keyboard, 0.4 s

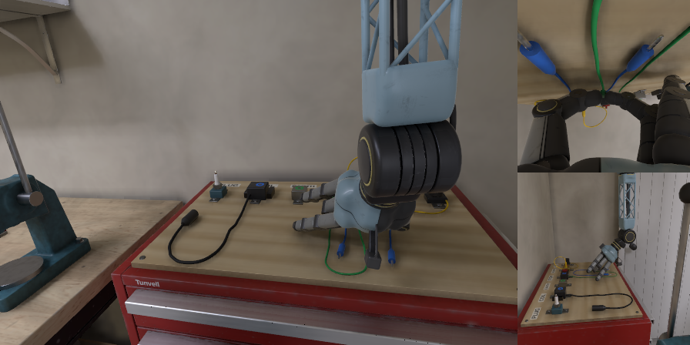R 164 293 523, 6 67 74, -96 -17 23, 3, tips 0 -15 158, 30 108 170, 0 11 161, -30 104 173. Camera 315, -3 33 95, 100 9 0

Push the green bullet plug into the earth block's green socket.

> r9 x3 thumb 0 -9 6 index 0 -5 3 middle 0 14 11 ring 0 -4 3
